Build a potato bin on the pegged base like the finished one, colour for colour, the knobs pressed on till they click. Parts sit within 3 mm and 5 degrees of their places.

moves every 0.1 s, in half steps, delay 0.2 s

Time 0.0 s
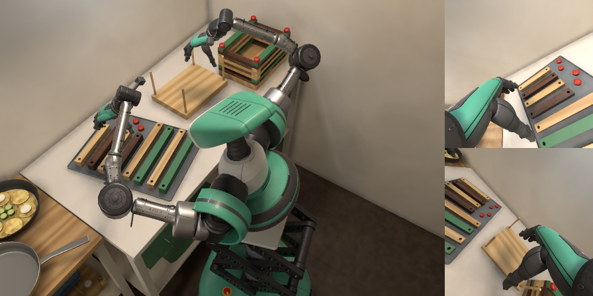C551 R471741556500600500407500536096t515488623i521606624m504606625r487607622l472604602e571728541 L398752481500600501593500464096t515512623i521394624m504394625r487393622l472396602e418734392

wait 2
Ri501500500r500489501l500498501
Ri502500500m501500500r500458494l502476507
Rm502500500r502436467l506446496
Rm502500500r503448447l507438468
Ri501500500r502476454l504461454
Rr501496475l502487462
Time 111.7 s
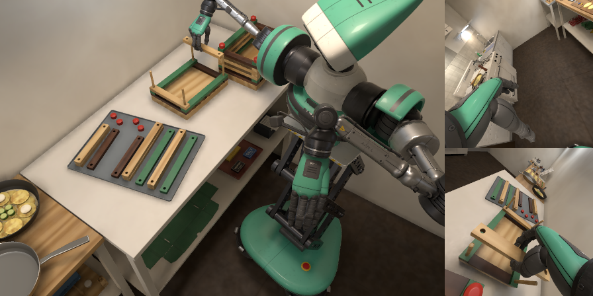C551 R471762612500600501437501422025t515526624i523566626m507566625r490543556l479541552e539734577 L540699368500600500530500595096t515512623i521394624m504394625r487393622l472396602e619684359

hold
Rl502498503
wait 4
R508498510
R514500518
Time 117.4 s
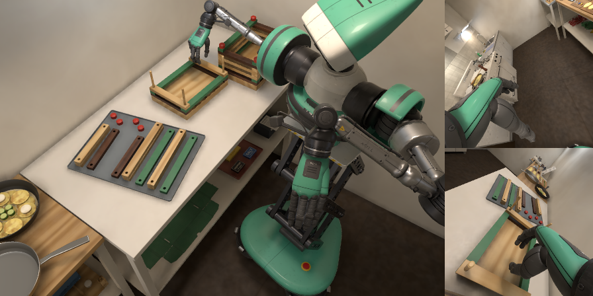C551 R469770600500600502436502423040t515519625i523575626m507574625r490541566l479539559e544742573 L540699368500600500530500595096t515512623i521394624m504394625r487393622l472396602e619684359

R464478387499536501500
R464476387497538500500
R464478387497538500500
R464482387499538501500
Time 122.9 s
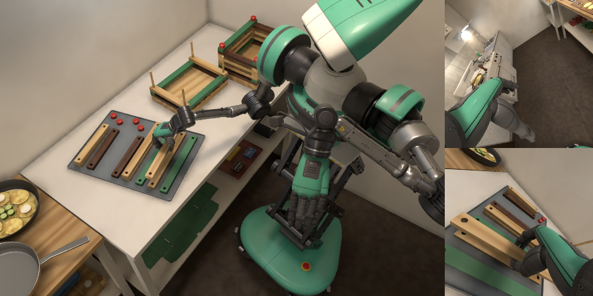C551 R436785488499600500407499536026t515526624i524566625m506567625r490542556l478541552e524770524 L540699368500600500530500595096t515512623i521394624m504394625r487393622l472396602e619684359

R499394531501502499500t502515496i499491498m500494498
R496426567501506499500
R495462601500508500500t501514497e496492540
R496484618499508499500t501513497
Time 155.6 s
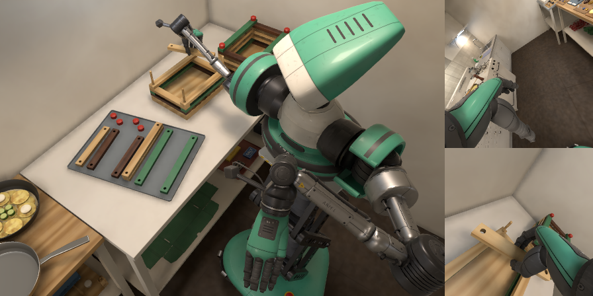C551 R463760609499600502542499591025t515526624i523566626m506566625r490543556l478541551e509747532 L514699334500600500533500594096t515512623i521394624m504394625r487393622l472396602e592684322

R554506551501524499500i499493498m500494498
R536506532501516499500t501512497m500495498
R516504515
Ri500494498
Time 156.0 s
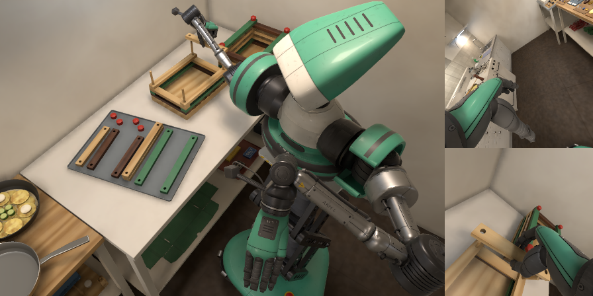C551 R477761622499600501560499580025t515526624i523566626m506566625r490543556l478541551e509743536 L514699334500600500533500594096t515512623i521394624m504394625r487393622l472396602e592684322

hold
Rt501513497i499493498
Rm500494498l501499504
hold
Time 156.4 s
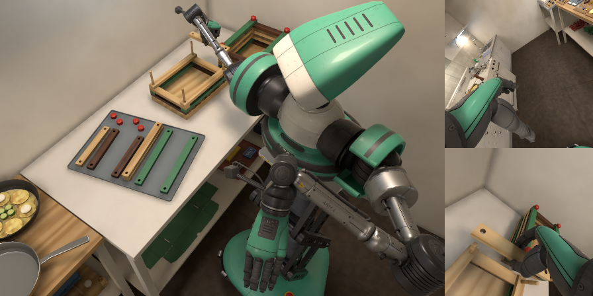C551 R478761623500600502561499579025t515526624i524566625m506567625r490543556l478541551e509743536 L513699334500600500533500594096t515512623i521394624m504394625r487393622l472396602e592684322

Rl501499504
Rr500500499l502498503
hold
Rl502498502
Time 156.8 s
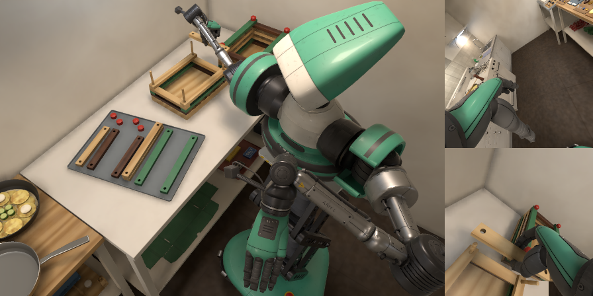C551 R478761623500600502561499579025t515526624i523566625m507567625r490543556l479539556e509743536 L513699334500600500533500594096t515512623i521394624m504394625r487393622l472396602e592684322

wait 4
R495498493500502500500
R491500483500504500500
R488504478499504499500
R488508478
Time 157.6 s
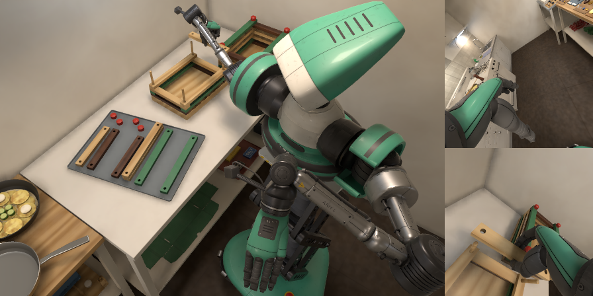C551 R477761621500600502562499578025t515526624i523566625m507567625r490543556l480538557e508744535 L514699334500600500533500594096t515512623i521394624m504394625r487393622l472396602e592684322

R491510486
R497510494
R499510499
R499510501
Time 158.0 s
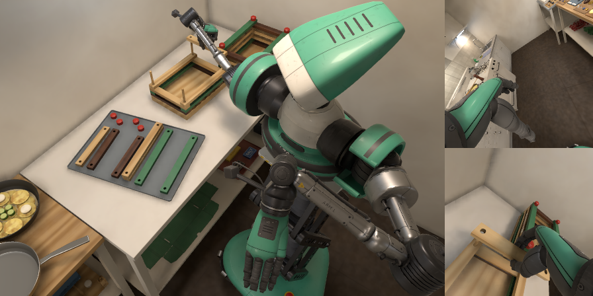C551 R475763618501600501563499578025t515526624i523566625m507567625r490543556l480538557e508745534 L513699334500600500533500594096t515512623i521394624m504394625r487393622l472396602e592684322

R501506501
R503504500500502500500
hold
R501504499
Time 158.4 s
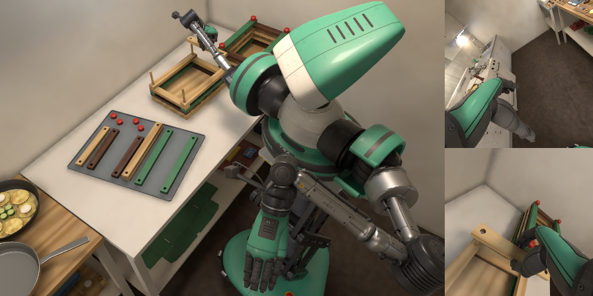C551 R475765618500600501563499578025t515526624i523566625m507566625r490543556l480538557e508746534 L514699333500600500533500594096t515512623i521394624m504394625r487393622l472396602e592684322

R500502497
R497502497
R497502500
R500502503
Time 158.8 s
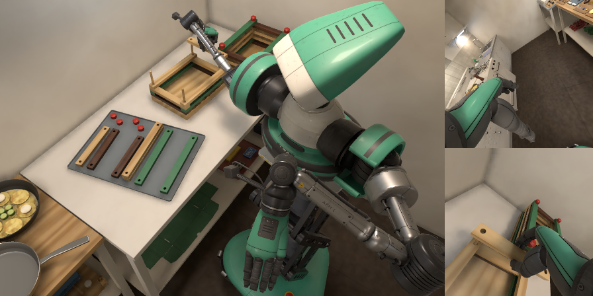C551 R475766618501600501563499577025t515526624i523566625m507566625r490543556l480538557e508746533 L513699334500600500533500594096t515512623i521394624m504394625r487393622l472396602e592684322

R501500501
hold
hold
R500510500
R500524500
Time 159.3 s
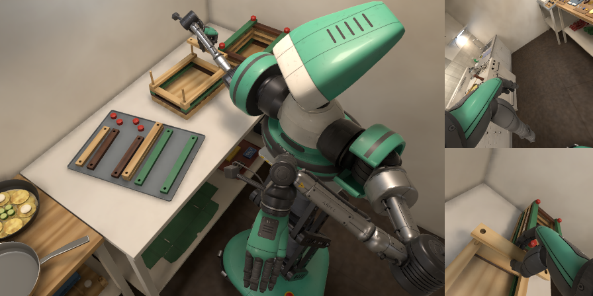C551 R475766618501600501563499577025t515526624i523566625m507566625r490543556l480538557e508746533 L513699334500600500533500594096t515512623i521394624m504394625r487393622l472396602e592684322

R500540500
R500550500501500499500
R499554499504500496500
R499552499508500494500
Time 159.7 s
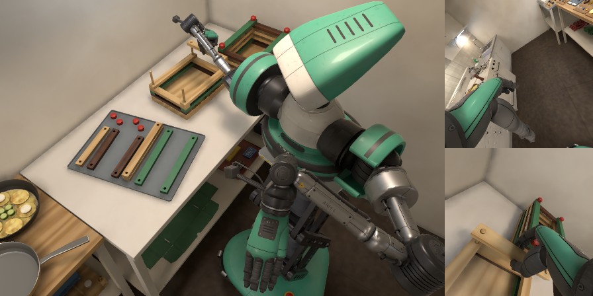C551 R475771618500600501563499577025t515526624i523566625m507566625r490543556l480538557e508747532 L514699334500600500533500594096t515512623i521394624m504394625r487393622l472396602e592684322

R499540499507498495500
R500526497506498497500
R500512500
R500504500
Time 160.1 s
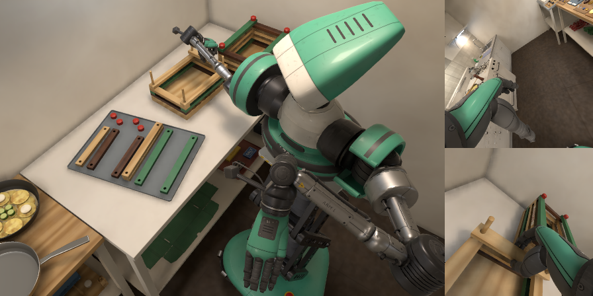C551 R475782618504600505563493578025t515526624i523566625m507566625r490543556l480538557e509751529 L513699334500600500533500594096t515512623i521394624m504394625r487393622l472396602e592684322

hold
hold
Rt501510498i499495499m500496499l500499501
Rt500503500i500498500m500498500
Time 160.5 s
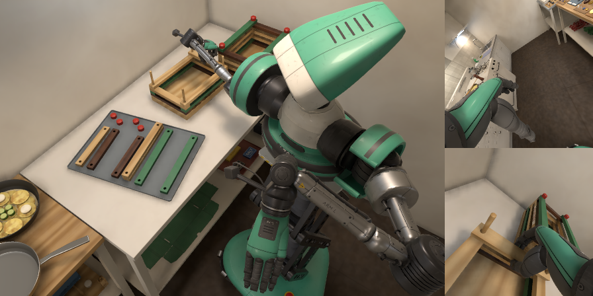C551 R475783618505600507563492578025t515526624i523566625m507566625r490543556l480538557e509751529 L514699333500600500533500594096t515512623i521394624m504394625r487393622l472396602e592684322

R500500500t500499500i500501500m500501500l500501500
Rt500499500i500501500m500501500l500501499
Rt500498500i500502500m500502500
Rt500498500i500502500m500502500l501500500
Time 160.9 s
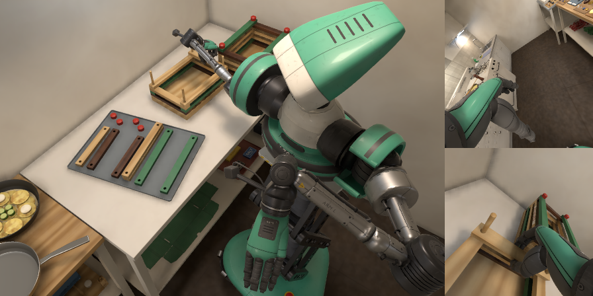C551 R475783618505600506563492578028t515525624i523567626m507568626r490543556l479538557e509751529 L514699334500600500533500594096t515512623i521394624m504394625r487393622l472396602e592684322

Rt500498500i500502500m500502500l501500500
Rt501500500i500501500r500499502l501500501
R500486500t500496500i500505500m500505500r500498503l500500501e505494507
R500466500t500497500r500498507
R499438499t500497500r500499504l500501501
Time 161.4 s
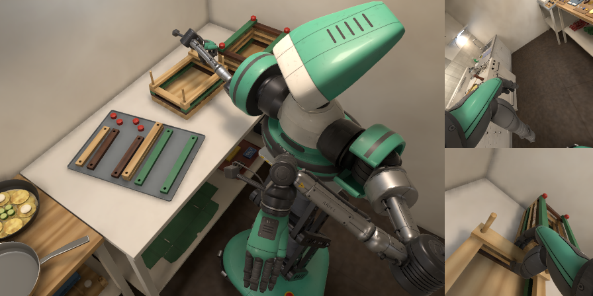C551 R475783618505600506563492578032t515523624i523570626m507570626r490543557l479538557e509751529 L513699334500600500533500594096t515512623i521394624m504394625r487393622l472396602e592684322

R496412496
R470420473500488500500r500500502l500501501
R440452441499474499500
R418480421499464499500r500500502e500520482
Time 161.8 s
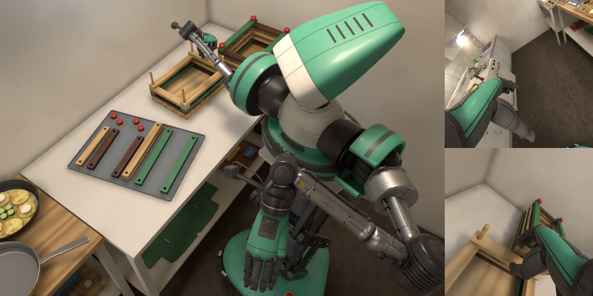C551 R474769617504600507562492578040t515520624i523574626m507575626r490541561l479538558e509748531 L514699334500600500533500594096t515512623i521394624m504394625r487393622l472396602e592684322

R411494414497460500500r500500502l500500501e500522479
R411500414497460500500r500500502e495520479
R411502414496460502500e489516479
R409502415497460503500r500499501e486512482
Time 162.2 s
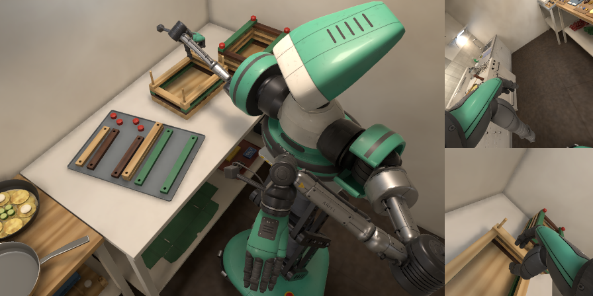C551 R456764600503600507539492592040t515519624i523574626m507575626r490541564l478539559e508753527 L513699334500600500533500594096t515512623i521394624m504394625r487393622l472396602e592684322

R408500414499460501500r500499501e482508484
R409502413497460500500e477506487
R409500413496460502500e473502489
R411504414496460502500e471500490
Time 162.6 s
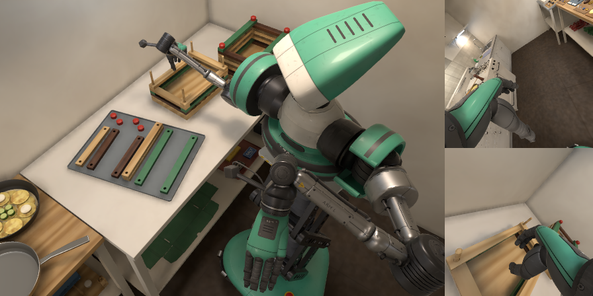C551 R439765584501600507514493599040t515519624i523574626m507575626r490540565l478539560e506754524 L514699334500600500533500594096t515512623i521394624m504394625r487393622l472396602e592684322

R409508415499460501500e470498489
R411518417499462501500e470498489
R414530417497462500500
R415538418497462500500
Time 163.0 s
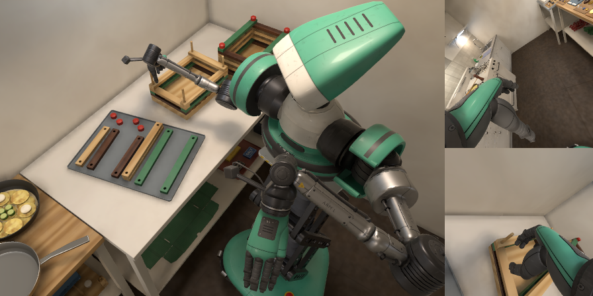C551 R420766565500600506485494599040t515519624i523574626m507575626r490540566l478539560e500755522 L513699334500600500533500594096t515512623i521394624m504394625r487393622l472396602e592684322

R414542419497462500500
R414542419496462502500
R414540419497462503500e462490485
R414540419499462501500e460486485
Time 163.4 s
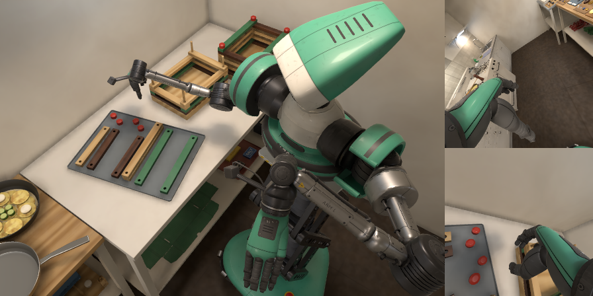C551 R402774547500600504458496591040t515519624i523574626m507575626r490540566l478539560e493754519 L513699334500600500533500594096t515512623i521394624m504394625r487393622l472396602e592684322

R414540419497462500500e452486478
R414542419497462500500e449486473
R414540419499464501500e447482466
R414540419499464501500
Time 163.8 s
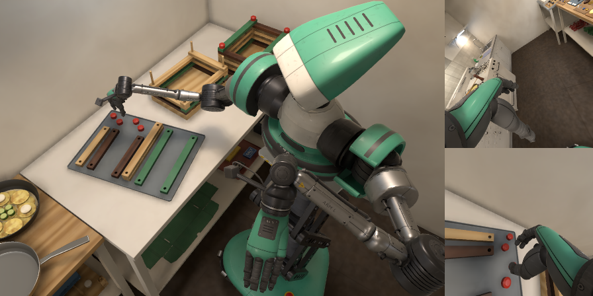C551 R383782530499600502434498575040t515519624i523574626m507575626r490540566l478539560e483751515 L514699334500600500533500594096t515512623i521394624m504394625r487393622l472396602e592684322

R414540419496462502500
R418538423497464500500
R424534429499468501500
R440528444499474501500
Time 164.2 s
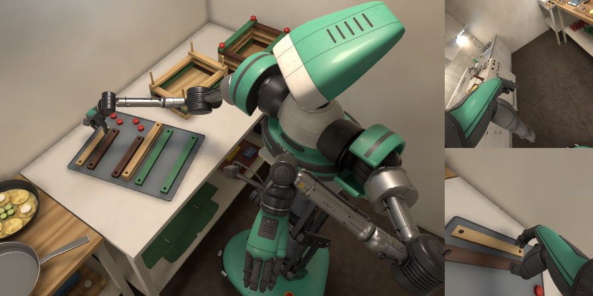C551 R363792510500600501414500552040t515519624i523574626m507575626r490540566l478539560e467744502 L513699334500600500533500594096t515512623i521394624m504394625r487393622l472396602e592684322

R460520461499482501500
R478510480499490501500
R491504492
hold
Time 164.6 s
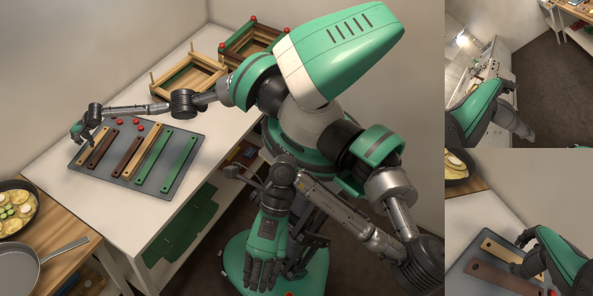C551 R351798499500600500407500537040t515519624i523574626m507575626r490540566l478539560e458736492 L513699333500600500533500594096t515512623i521394624m504394625r487393622l472396602e592684322

hold
hold
R509506519
R517512537
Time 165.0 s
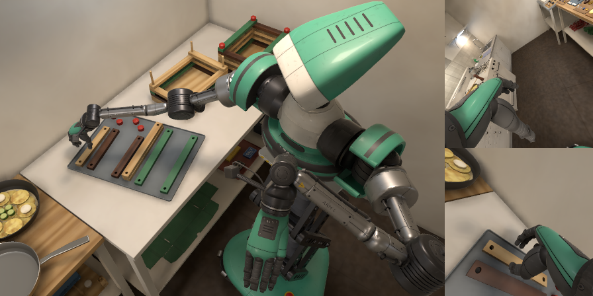C551 R351798499500600500407500536040t515519624i523574626m507575626r490540566l478539560e457736491 L514699334500600500533500594096t515512623i521394624m504394625r487393622l472396602e592684322

R519520544500500503500
R516528539
R510538522
R505540507
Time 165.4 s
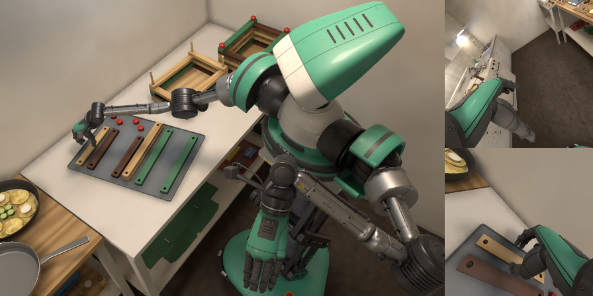C551 R354801506499600500407499536040t515519624i523574626m507575626r490540566l478539560e461740497 L513699334500600500533500594096t515512623i521394624m504394625r487393622l472396602e592684322

R501526499
hold
hold
hold
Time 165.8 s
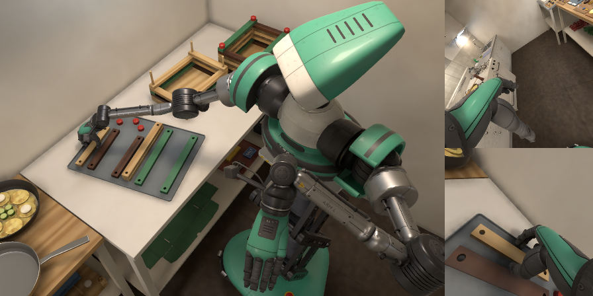C551 R355808507499600500407499536040t515520624i523574626m507575626r490540566l478539560e460739495 L513699333500600500533500594096t515512623i521394624m504394625r487393622l472396602e592684322

hold
hold
R500502500t500505500i500494500m499494500
R500506500
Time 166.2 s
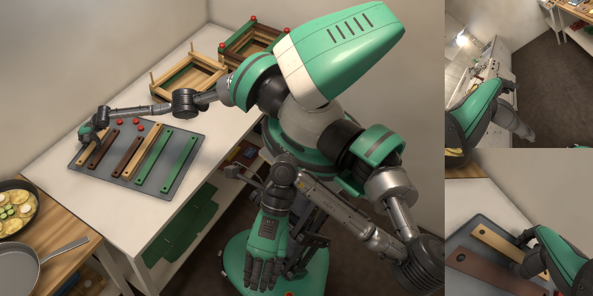C551 R355808508499600500407499536040t515520624i523574626m507575626r490540566l478539560e460739495 L514699334500600500533500594096t515512623i521394624m504394625r487393622l472396602e592684322

Rt500505500i501494500m500494500
R500502500t500505500i500495500m500495500
hold
Rt500505499i500496499m500497499
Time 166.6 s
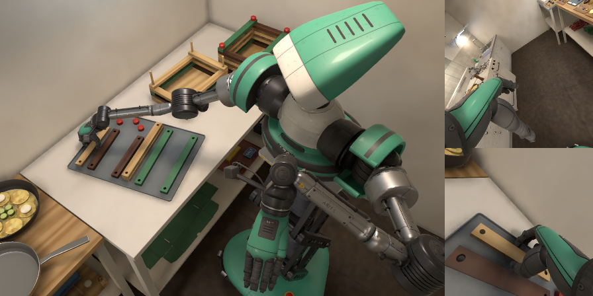C551 R355808508499600500407499536030t515523625i524568626m506568626r490540566l478539560e460739495 L514699333500600500533500594096t515512623i521394624m504394625r487393622l472396602e592684322

Rt502518495i499492497m500492496r500500498l501501498
Rt503526491i499488496m500488495r500500497
Rt502523493i499490497m499491496l501501497
Rt502521494m499490497r500500497l501500497
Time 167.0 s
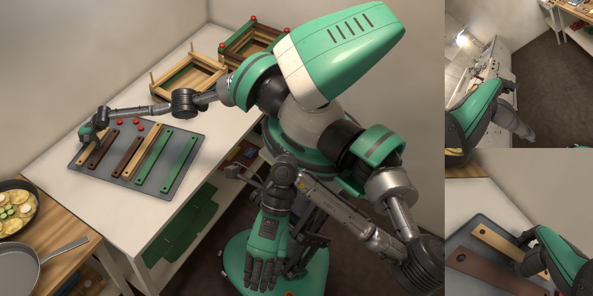C551 R355808508499600500407499536025t515525624i524565625m506566625r490540565l479539559e460739495 L514699334500600500533500594096t515512623i521394624m504394625r487393622l472396602e592684322

Rt502520494r500500497
Rt502519495m500491497l500500498
R500498500t501516496i499491498m500492497r500500497l500500498
R501484501500498500500t501515496i499492498m500493497l500500498
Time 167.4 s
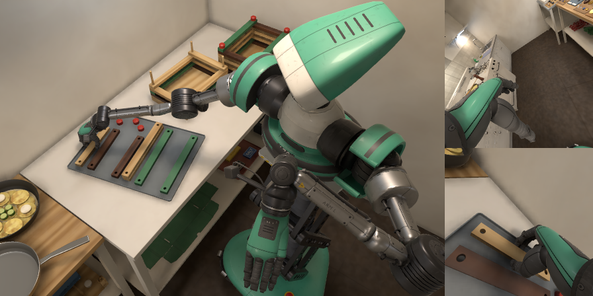C551 R355808508499600500407499536025t515526624i524566625m506566625r490540561l479539556e460739495 L514699334500600500533500594096t515512623i521394624m504394625r487393622l472396602e592684322

R506466505500496500500t501514497r500501497l500501498
R524446519500488500500t501513497i499494498m499494498l500501498
R547436532500478500500t501512497r500501498l500501498
R569434546499468499500m500495498r500501499
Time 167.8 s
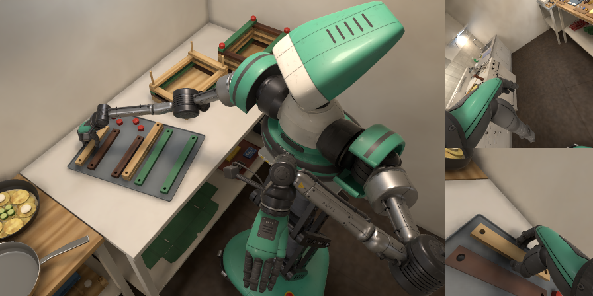C551 R356804508499600500406499534025t515525624i524565625m507566625r490540558l479540553e465742501 L513699333500600500533500594096t515512623i521394624m504394625r487393622l472396602e592684322

R582434555499460499500i499494499r500501499l500501499
R585436558500458500500t501514497m500494498l500501499
R585438558500458500500t501515496i499493498r499501499
R585440558499458499500m499493498r499501499
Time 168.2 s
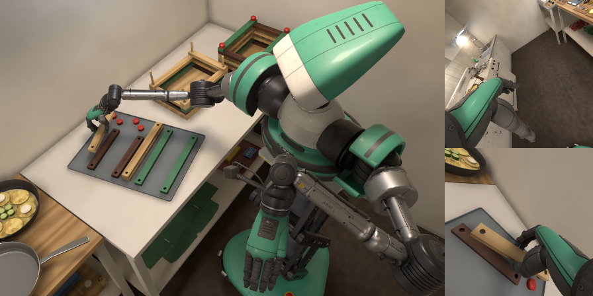C551 R368792517499600500401499514025t515525624i524566625m507566625r490541557l478541552e477745516 L513699334500600500533500594096t515512623i521394624m504394625r487393622l472396602e592684322

R585438558499456499500t501514497i499493498
R585440561499456499500r500501500
R585440561500458497500
R585440561500458497500m500494498
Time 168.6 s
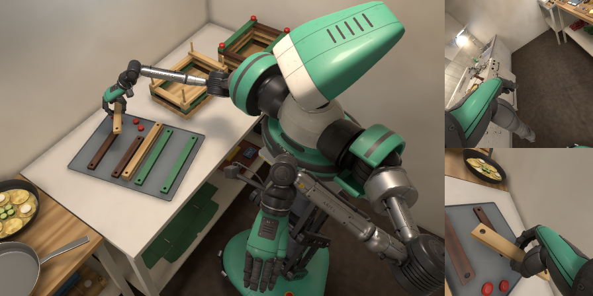C551 R387778530498600501401498483025t515526624i524566625m506566625r490542556l478542551e492745528 L513699334500600500533500594096t515512623i521394624m504394625r487393622l472396602e592684322

R587442559499458499500t502513497
R591458563499456499500t501512497i499494499
R594474566499454499500t501511497m500495498
R590488562499456499500
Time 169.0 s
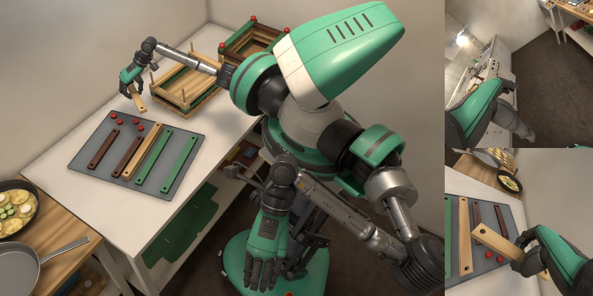C551 R407764544499600501413499450025t515525624i524566625m506566625r490543556l478542551e503742535 L513699334500600500533500594096t515512623i521394624m504394625r487393622l472396602e592684322

R581496557499460499500t501510498i499495499
R560502544500470497500
R540504528500480497500t501511497i499494498
R519502512500490500500
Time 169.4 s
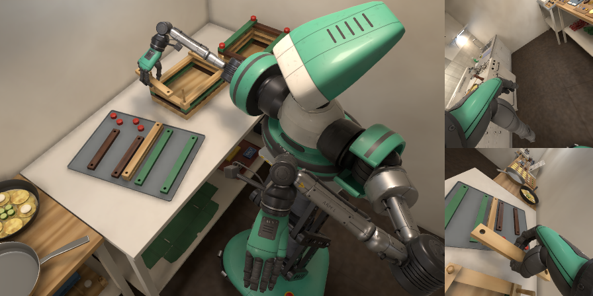C551 R425762557499600501432500427026t515525624i524566626m507566625r490543556l478542551e507740538 L514699334500600500533500594096t515512623i521394624m504394625r487393622l472396602e592684322

hold
R501500501t501513497m499494498
R501500501500500497500t502517496i499492498m499492497
Rt502519495i499491498
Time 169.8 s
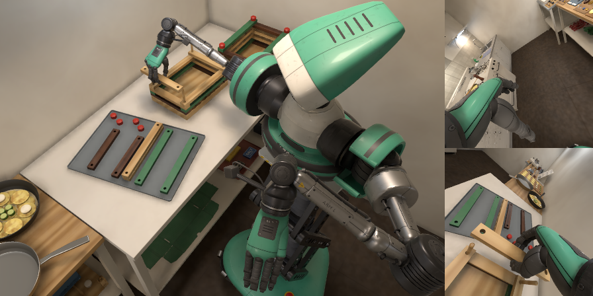C551 R429762559499600501437500422026t515525624i523565625m507566625r490543556l478542551e508739538 L513699334500600500533500594096t515512623i521394624m504394625r487393622l472396602e592684322

R500500500500500500500
Rl501499504
hold
Rl501498503
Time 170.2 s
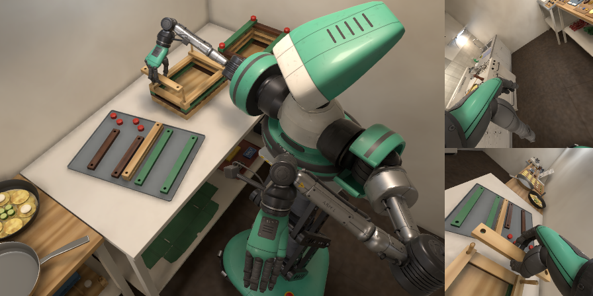C551 R429762559500600501437500422025t515526624i524566626m506566625r490543556l478542551e508739539 L513699334500600500533500594096t515512623i521394624m504394625r487393622l472396602e592684322

Rl502498502
Rl502498502
Rl502498502
hold
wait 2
